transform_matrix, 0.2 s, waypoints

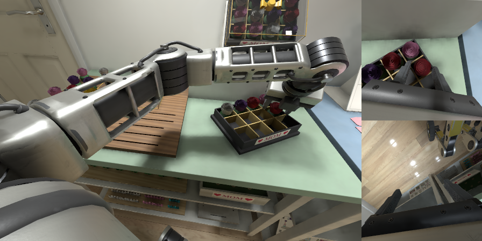R 221 -360 93, 0 0 -100, 0 100 0, 110. L 585 -17 62, 50 6 -87, 12 -99 0, 54. Base. Head 32 42. Camera 111 44 344, 62 39 -68, 53 -85 0
right matrix: -1.000 0.000 -0.001 0.221 0.000 1.000 0.000 -0.360 0.001 0.000 -1.000 0.093; gripper: 0.110
left matrix: 0.860 0.119 0.496 0.585 0.103 -0.993 0.061 -0.017 0.500 -0.001 -0.866 0.062; gripper: 0.054
base: 0.000 0.000 0.000
head: 0.561 0.741

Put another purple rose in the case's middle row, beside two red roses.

left matrix: 0.860 0.119 0.497 0.584 0.103 -0.993 0.060 -0.015 0.500 -0.001 -0.866 0.084
